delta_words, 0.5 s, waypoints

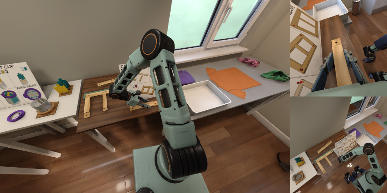R 17 616 434, 70 70 18, 25 0 -97, 39. Base. Camera 643, 0 77 64, 100 0 0

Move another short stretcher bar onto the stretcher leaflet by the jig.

R left 6 up 28 near 3 ccw 2 close 39 B500500500
